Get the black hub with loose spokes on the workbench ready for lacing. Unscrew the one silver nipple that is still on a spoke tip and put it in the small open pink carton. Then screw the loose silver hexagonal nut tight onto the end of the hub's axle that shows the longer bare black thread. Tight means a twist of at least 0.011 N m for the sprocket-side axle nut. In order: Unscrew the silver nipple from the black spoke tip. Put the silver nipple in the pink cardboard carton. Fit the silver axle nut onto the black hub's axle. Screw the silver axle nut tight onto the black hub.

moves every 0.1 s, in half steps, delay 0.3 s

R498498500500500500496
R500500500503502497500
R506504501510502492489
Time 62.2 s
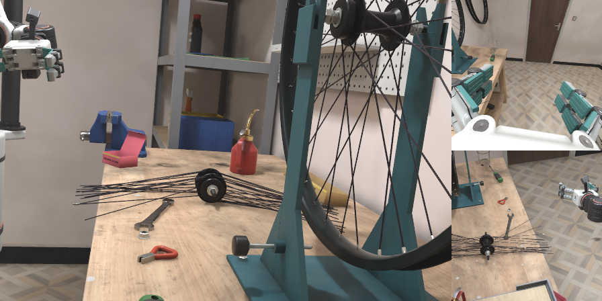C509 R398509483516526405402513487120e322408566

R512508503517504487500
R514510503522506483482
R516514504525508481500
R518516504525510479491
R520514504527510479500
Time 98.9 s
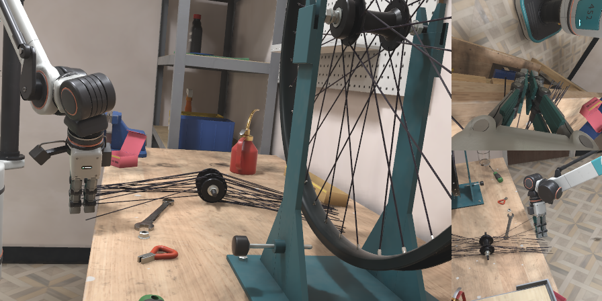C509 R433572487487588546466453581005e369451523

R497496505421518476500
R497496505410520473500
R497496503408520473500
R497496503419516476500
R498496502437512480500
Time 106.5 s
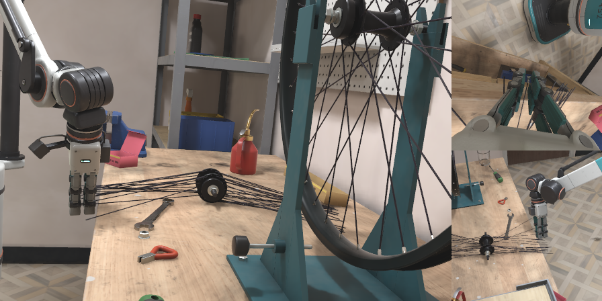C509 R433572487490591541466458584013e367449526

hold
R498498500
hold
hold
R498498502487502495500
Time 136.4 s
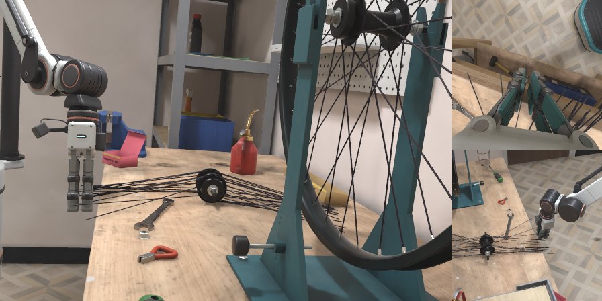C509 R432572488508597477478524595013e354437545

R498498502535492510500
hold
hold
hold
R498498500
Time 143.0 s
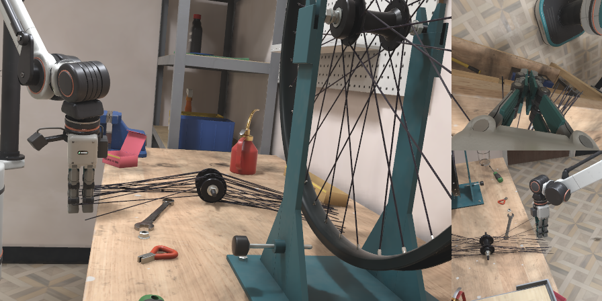C509 R432572487498599516470484594005e360441536

R500496502449510482510
R500496500474506490507
R498496500490500498500
hold
R496498499506500501500
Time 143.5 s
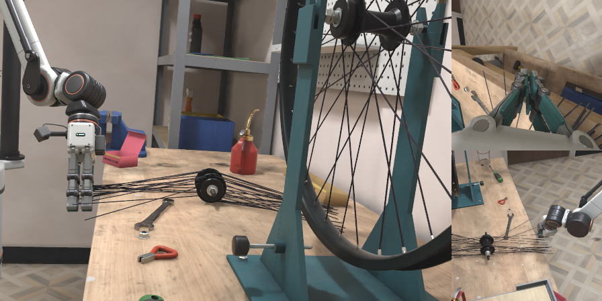C509 R432572487516583447489555583005e354436551

R498498500529494509500
R500498498556488517500
R499498496575484521500
R501496496587480524500
R501496496589480524500
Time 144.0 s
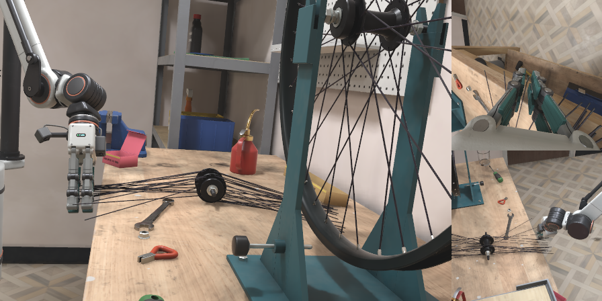C509 R432572488515584447488555583013e353436551

R501496496585480523500
R499498496567484519500
R498498498546490514500
R498496502523494507500
hold
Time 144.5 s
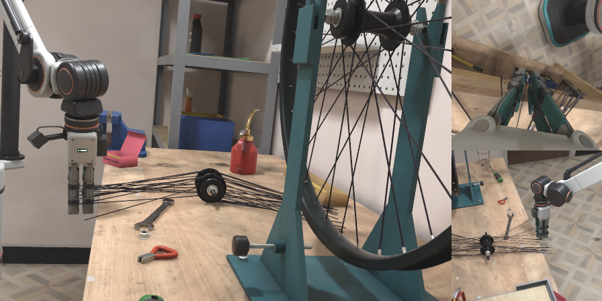C509 R432571487495596527467473591013e363444532

hold
hold
hold
hold
R498498502500500500487
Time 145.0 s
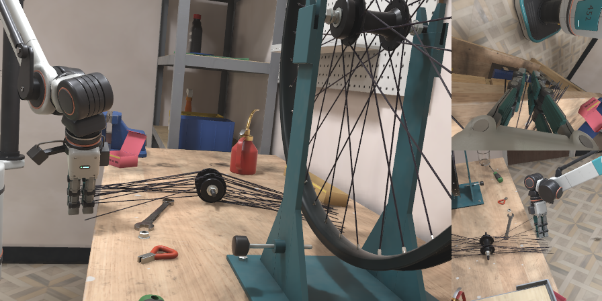C509 R432571486487588546465452581013e369451523

hold
hold
hold
R498498502487504495500
R498498502464510488500
R497496505440514482500
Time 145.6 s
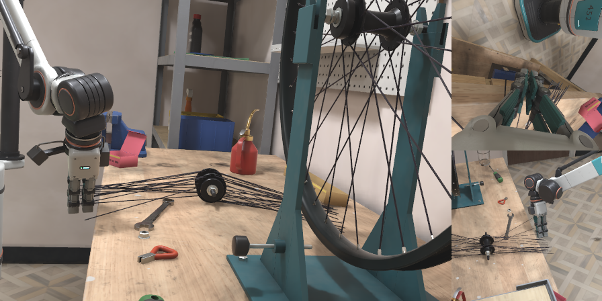C509 R432572486487588546465452581005e369451523

R496496507423518478500
R497498505412520474500
R497498505408520473500
R497498503419516476500
R497498503439512480500
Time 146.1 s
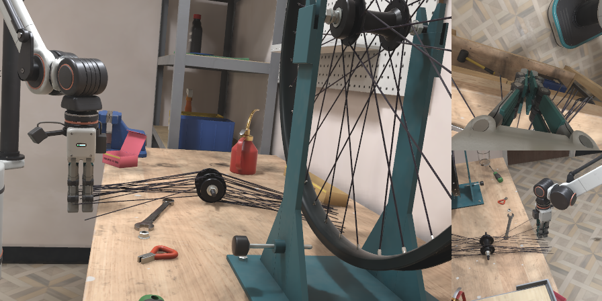C509 R432572487504600499473502596005e358440539

R500496502462508487510
R498496502485504495507
hold
R496498499500500500500
R498498498515496505500
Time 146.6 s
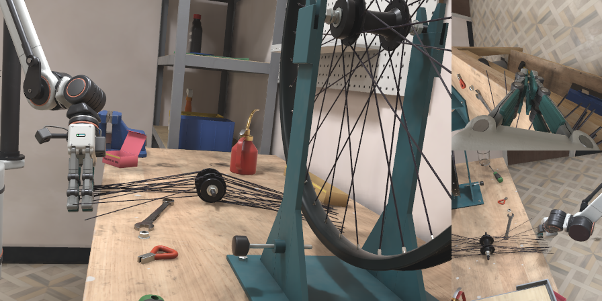C509 R432572488516581443490558581007e355436552

R498498498542490514500
R497498497567486519500
R499498496583482523500
R501496494589480524500
R501496496589480524500
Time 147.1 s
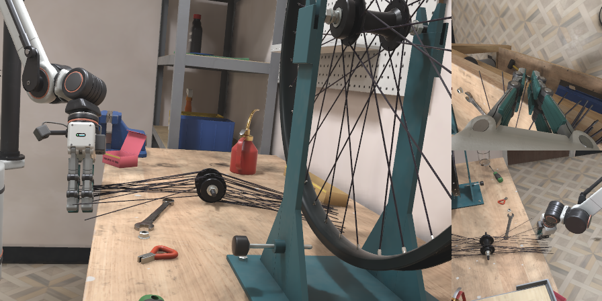C509 R432572488513589456484545588013e353436551

R498498498577482522500
R498498498556486515500
R498496500533492509487
R498496502
R498498502504500501500
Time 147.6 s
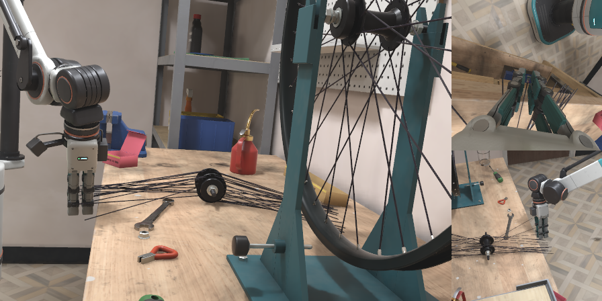C509 R432572486491592538466462586013e364446529

hold
hold
hold
R498498502486502497500
R498498502463508490500
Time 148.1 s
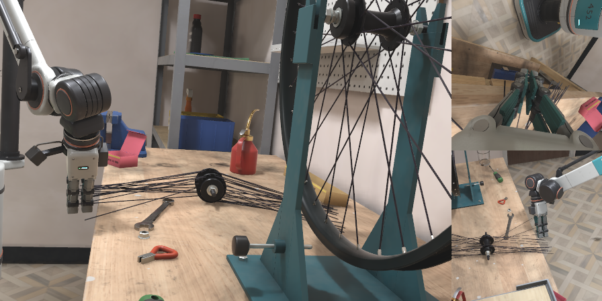C509 R432572486488588547466452581005e369451523

R497496505440514482500
R497496505421518476500
R497498505412520474500
R497498505408520473500
R499498504417516475500
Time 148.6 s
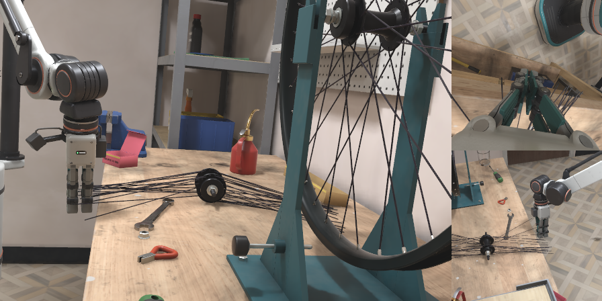C509 R432572487499599516470484594005e361443533

R499498504439512480500
R500496502462508487510
R498496502485504495507
hold
R496498499500500500500
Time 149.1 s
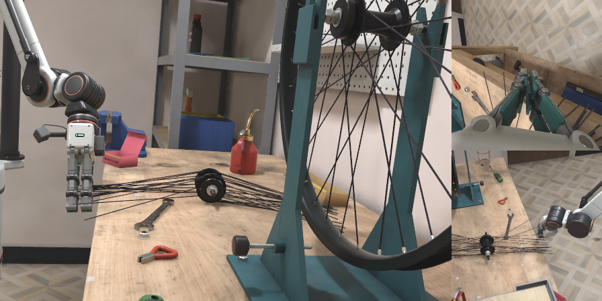C509 R431572488516583446489555583005e354436551

R498498500515496505500
R500498498542490514500
R499498496567486519500
R499498496583482523500
R501496496589480524500
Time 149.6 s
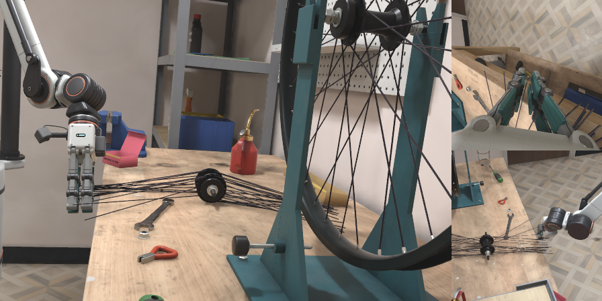C509 R432572488514586451486551585013e354436551

R501496496589480524500
R499496496577482522500
R498498498556486515500
R498498502533492509487
R498496502513496505500
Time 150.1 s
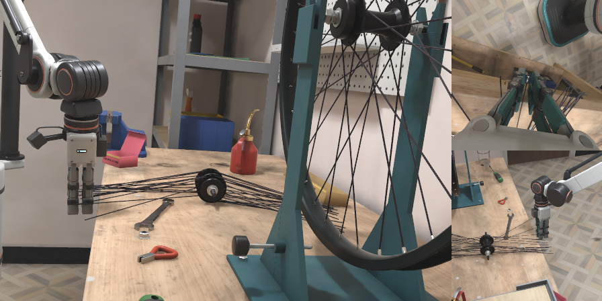C509 R432572487497598520469480593013e361442534

R498498502504500501500
hold
hold
hold
R500498500486502497500
